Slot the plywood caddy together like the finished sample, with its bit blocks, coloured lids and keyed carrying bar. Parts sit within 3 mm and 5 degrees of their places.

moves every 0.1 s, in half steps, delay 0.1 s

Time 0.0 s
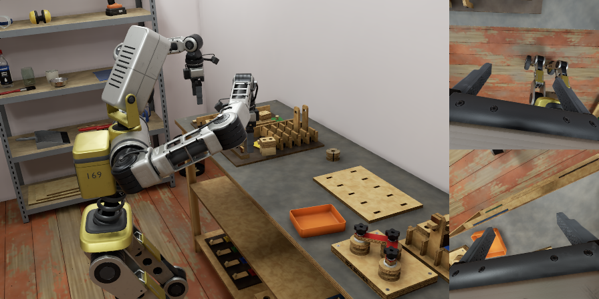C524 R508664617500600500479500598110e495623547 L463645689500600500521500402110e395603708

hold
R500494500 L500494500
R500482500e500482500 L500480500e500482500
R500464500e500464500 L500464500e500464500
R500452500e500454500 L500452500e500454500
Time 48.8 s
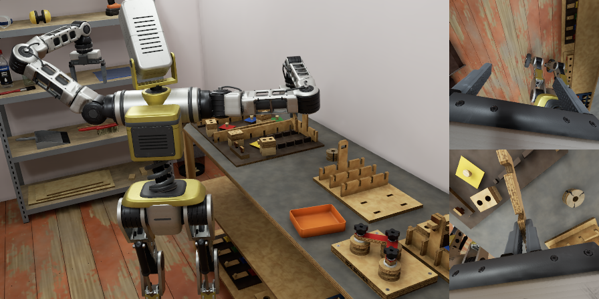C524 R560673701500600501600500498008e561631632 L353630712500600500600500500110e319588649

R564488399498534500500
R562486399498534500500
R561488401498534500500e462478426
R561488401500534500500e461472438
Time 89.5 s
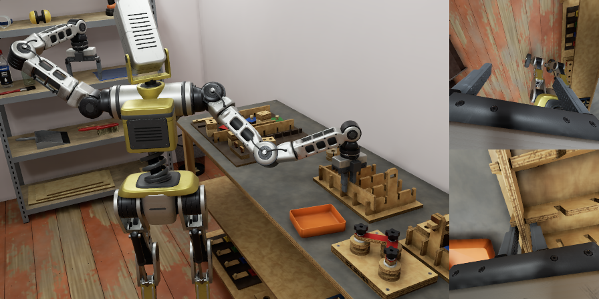C524 R595709611500600497592501540021e526676620 L344630727500600500600500502110e311588664

R500460498e499472478
R500444500e502460472
R502442496502500500479e504454470
R509464474e509456478
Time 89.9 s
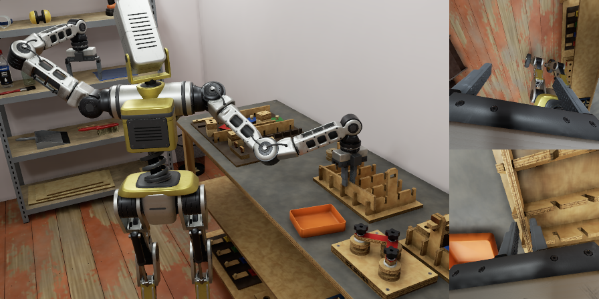C524 R595702611501600497592501540021e526670616 L344630727500600500600500502110e311588664

R521488451
R530502434502500500500
R534504426504500500500
R528502435
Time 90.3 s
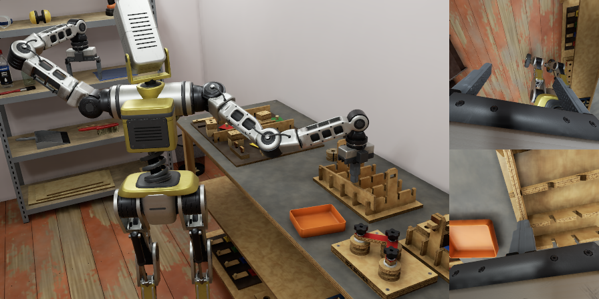C524 R599697602500600499592500540000e530660613 L344630727500600500600500502110e311588664

R518500455
R509500476
R504502492
R502512498
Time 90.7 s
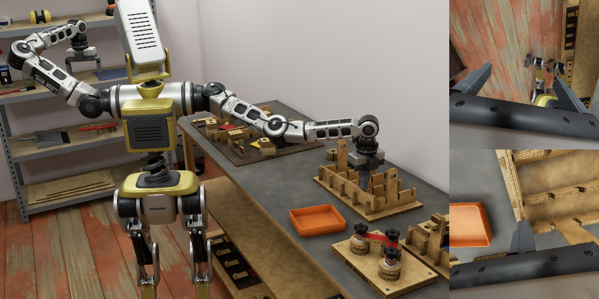C524 R603697592500600500592500540000e535651615 L344630727500600500600500502110e311588664

R500520500
R500524500
R500530500
R502530500
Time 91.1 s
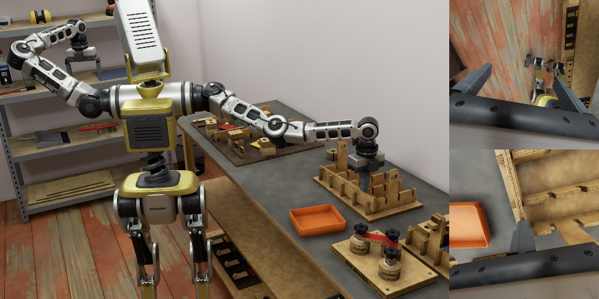C524 R603700592500600500592500540000e535652615 L344630727500600500600500502110e311588664

R500520500
R498510500
hold
hold
